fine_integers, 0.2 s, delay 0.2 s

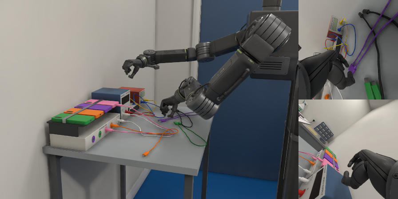R 665 -123 1029, 33 54 -77, 17 77 61, 7, tips 15 26 90, 15 53 92, 6 36 62, -9 34 55, -18 33 50. L 464 -111 843, 27 32 -91, -81 58 -4, 6, tips 15 -26 90, 15 -53 92, 6 -36 62, -8 -33 55, -18 -33 50. Base. Camera 178 1184 1255, 27 -93 -24, -96 -28 1
66461,-12342,102906,3982,26999,9002,651,1475,2560,9037,1468,5302,9184,559,3640,6230,-852,3411,5517,-1827,3322,4964,46425,-11141,84337,-12525,24216,2328,619,1476,-2598,9013,1524,-5309,9181,551,-3645,6225,-815,-3349,5518,-1805,-3312,5018,0,0,0

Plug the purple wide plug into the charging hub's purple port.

66448,-12358,102919,3980,26997,9006,658,1436,2580,9086,1446,5355,9205,557,3648,6201,-853,3412,5531,-1819,3319,4932,46539,-12233,81885,-12672,24163,2341,653,1521,-2522,9019,1526,-5298,9180,551,-3647,6237,-818,-3341,5511,-1740,-3339,4972,3,5,5
